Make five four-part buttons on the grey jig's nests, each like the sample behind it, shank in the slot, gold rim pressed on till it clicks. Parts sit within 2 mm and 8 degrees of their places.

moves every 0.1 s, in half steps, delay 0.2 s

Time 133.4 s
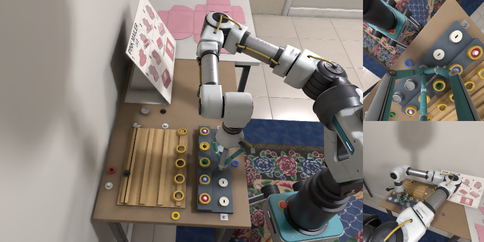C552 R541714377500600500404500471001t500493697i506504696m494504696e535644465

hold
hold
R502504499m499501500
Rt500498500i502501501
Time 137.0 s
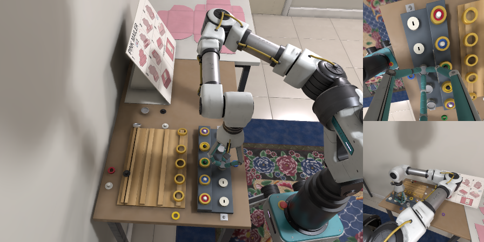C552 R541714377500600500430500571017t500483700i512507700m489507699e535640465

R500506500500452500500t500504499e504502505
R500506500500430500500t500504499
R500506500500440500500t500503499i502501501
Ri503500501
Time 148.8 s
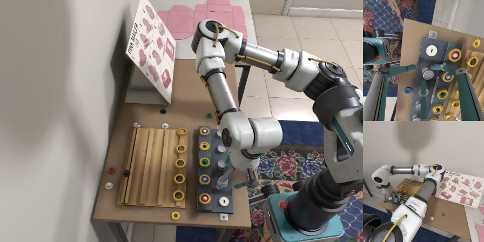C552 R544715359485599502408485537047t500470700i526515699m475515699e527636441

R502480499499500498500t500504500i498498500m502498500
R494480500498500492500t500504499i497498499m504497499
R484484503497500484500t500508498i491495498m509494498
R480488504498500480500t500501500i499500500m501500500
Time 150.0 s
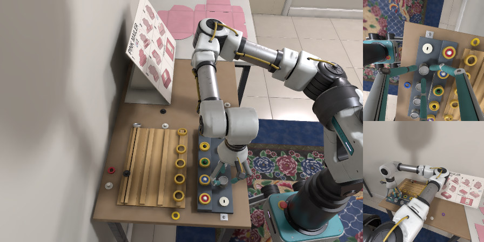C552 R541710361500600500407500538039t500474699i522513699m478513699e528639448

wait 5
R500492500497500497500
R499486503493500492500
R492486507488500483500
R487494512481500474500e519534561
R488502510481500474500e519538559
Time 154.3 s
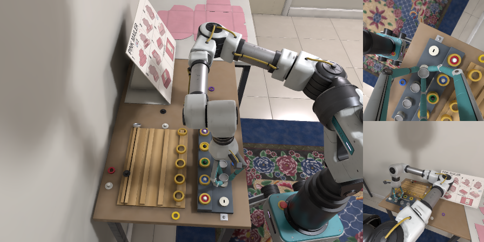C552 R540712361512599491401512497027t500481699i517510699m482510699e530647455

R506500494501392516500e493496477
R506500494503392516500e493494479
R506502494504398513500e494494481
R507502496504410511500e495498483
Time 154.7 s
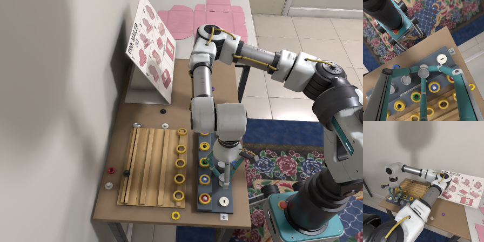C552 R540711361506600496419502442027t500481699i517510699m482510699e528647451

R505506496504430507500e496498487
R505508496504452505500
R503508497503472503500
Ri488495496m512494496
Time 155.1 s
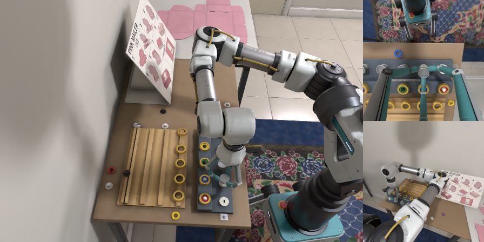C552 R541712361501600499455500411027t500481699i517510699m482510699e527646448

hold
R502502499
hold
hold
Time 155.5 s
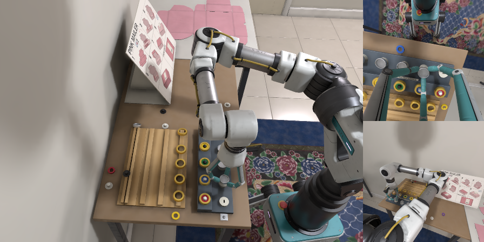C552 R541713361500600500463500407027t500481699i517510699m482510699e527646447

hold
R504504499
R504508499
R504514499
R502516499
R502514499
R502510499
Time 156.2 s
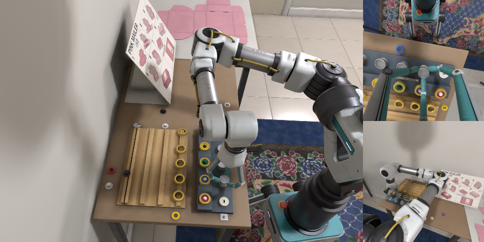C552 R541714361500600500462500407027t500481699i517510699m482510699e527647447

R502508499
hold
hold
R501504497t500505499i492495498m510496497
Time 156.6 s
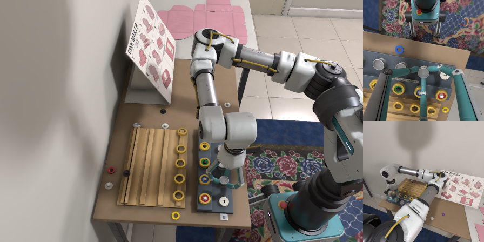C552 R541715361500600500462500407027t500481699i517510699m482510699e527648448

Rt500502499i497498499m503499499
Rt500499500i500501500m499500500
Rt500499500i501501500m499500500
Rt500498500i502501500m498501500
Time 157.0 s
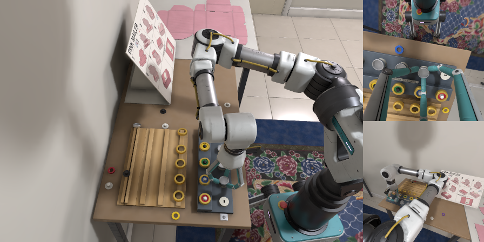C552 R541716361500600500462500407028t500480699i518510699m482511699e527648448

Rt500498500i502501500m498501500
Rt500495500i504502500m496503500
Rt500495500i504502500m497502500
hold
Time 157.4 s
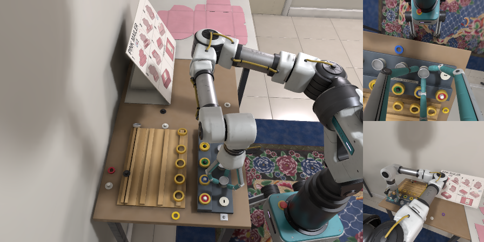C552 R541716361500600500462500407033t500478699i520512699m479512699e527648447

Rm499501500
Rt500499500
hold
hold
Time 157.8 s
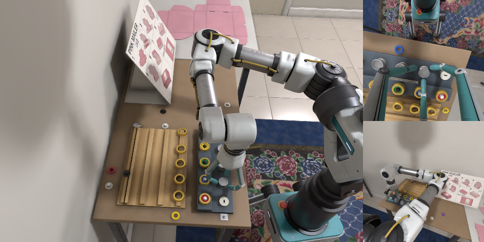C552 R541716361500600500462500407042t500472699i524514699m476514699e527648447

hold
R504494499
R504488499t500501500i498499500m502499500
R502484499t500503500i497498500m503498500
R501484497t500506500i495497500m506496500
Rt500510500i491495500m509494500
R501496497t500510500i491495500m509494500
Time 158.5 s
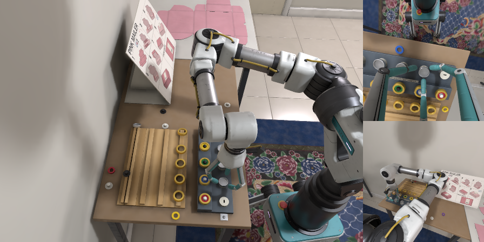C552 R541714361500600500462500407037t500475699i521512699m478513699e527647448

R501502497t500501500i498499499m502499499
R501504497498500501500t500505499i493496498m507496498
R501508497t500503501i498499501m502499501
R502510499t500503501i498499501
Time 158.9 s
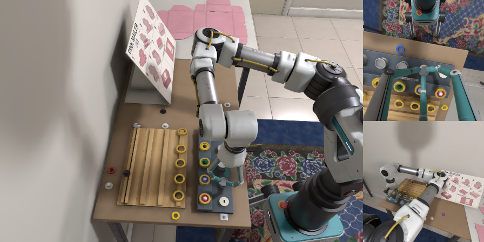C552 R541713361500600500462500407020t500483699i514508699m486508699e527647447

R502510499500506500500m500501501
R502508499500518500500t500501500m500501500
R502504499500552500500
R501504497500586500500m499500500
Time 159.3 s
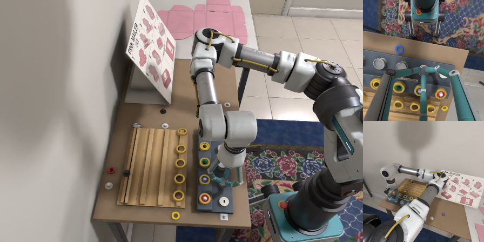C552 R541714361500600500461500408013t500487699i511506699m489506700e527648448

R501504497500612500500e503488503
R503504497500620500500
R503500497500600500500
R503500497500570500500
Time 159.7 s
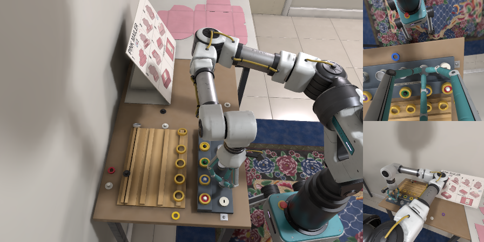C552 R541714361500600500425500434012t500487699i511506699m490507699e527646448

R501502497500540500500
R501504497500518500500
R502506499500502500500
R502506499500488500500
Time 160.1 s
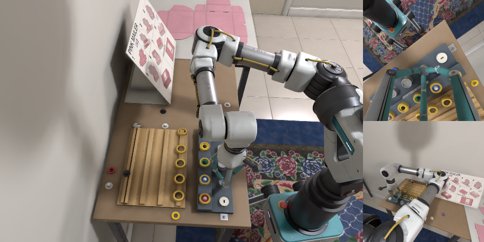C552 R541714360500600500406500467012t500487700i511506699m489506699e527645448

R502504499500458500500
R502504499500430500500e501504504
R502504499501436502500
R502504499501458502500
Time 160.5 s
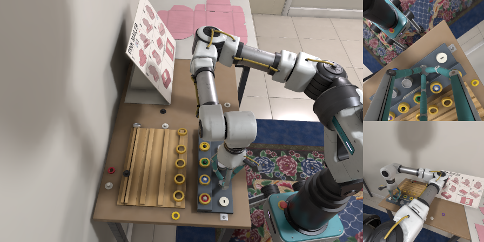C552 R541714360500600500410500457012t500487699i511506699m489506699e527646448

hold
hold
Rt500499500
hold
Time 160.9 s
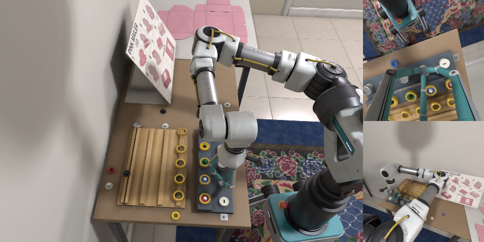C552 R541714361500600500422500437012t500488699i511507699m489506699e527646448

Rt500499501
R501502497
R501498497t500498501i502500501m499501500
R494486502500502500500t500492500i505503500m495503500
R488470510500504500500t500491500
R462464531500514500500t500495500
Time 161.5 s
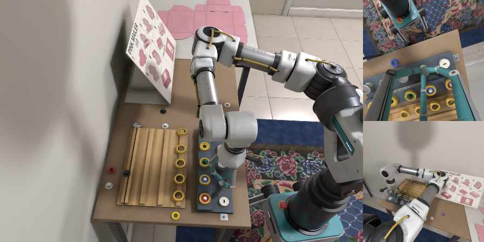C552 R541714360500600500422500437014t500487700i512507700m488507699e527646448

R428470557500526500500t500501500
R395484580500540500500
R375494596500552500500
R367498603500560500500
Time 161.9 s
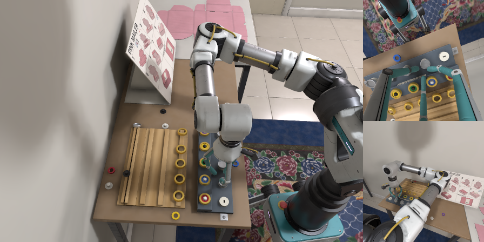C552 R533709366500600500417500444025t500481700i516509699m484509699e530645456

R366500606500566500500e540504573
R364500606501570502500
R363500604501572502500
R363500604501572502500
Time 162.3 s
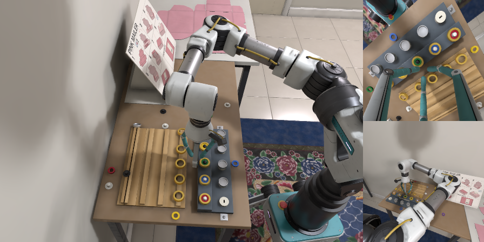C552 R512708382501600499404501474024t500481700i516509699m484509699e537646469

R363502604503570501500
R364502606503568501500
R366500606503564501500
R372500600501558502500
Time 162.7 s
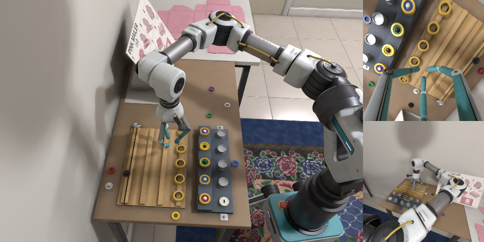C552 R490708399501600499401501513024t500481700i516509699m484509699e539647473

R382500592501550504500
R406504574501536504500
R433506553501524504500
R460506532501514502500
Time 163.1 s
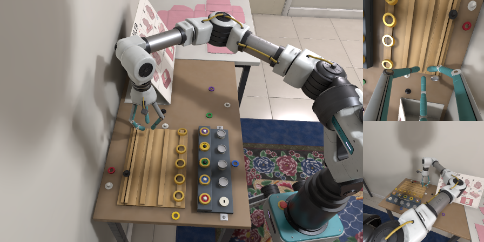C552 R469708415501600499410501543024t500481700i516509699m484509699e538647471

hold
hold
R500502500
Re496494495
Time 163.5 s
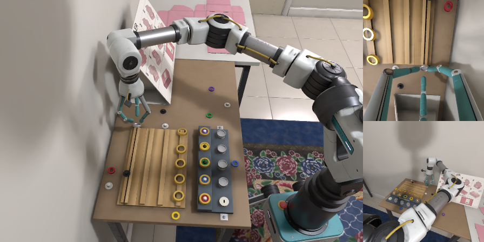C552 R462709420501600499414501550024t500481700i516509699m484509699e537648469

hold
hold
hold
hold
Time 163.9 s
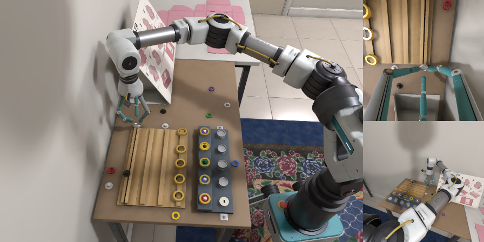C552 R462709421500600500414501551024t500481700i516509699m484509699e537647469

R503500497t500501500
R501504491501506502500t500505500i496498500m504498500
R501510485501510502500t500505500
R501520485t500504500i497498500m504498500
R503528491502506499500t500504499i497498499m504498499
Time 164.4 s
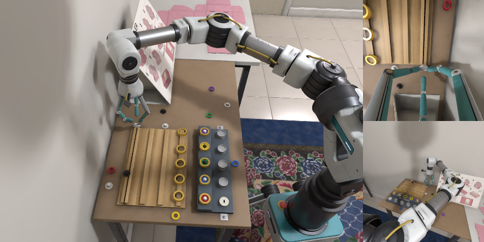C552 R462710420500600500414500552019t500485700i514508699m486508699e537647469

R503532497t500508497i491495497m509495497
R502530499t500499500i499499500m500499500
R501524504t500497501m498501501
R502520508
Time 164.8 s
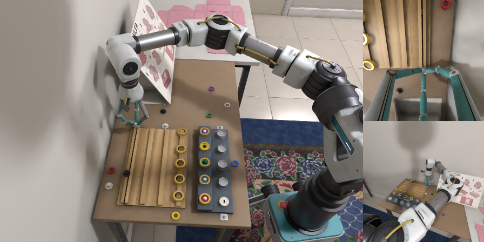C552 R462714419500600500416500555003t500492698i507504697m493504698e536649469

R504514511i502501501
R504510513
R504506513
R502504514
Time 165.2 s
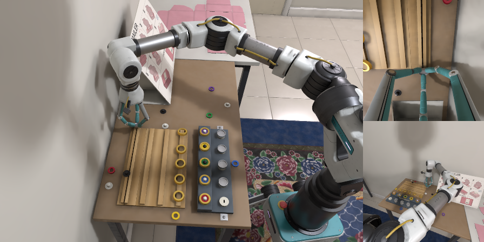C552 R462717420500600500416500555012t500488699i511506699m490506699e537650470

R502502514
R502502514
R502502514
R504502513
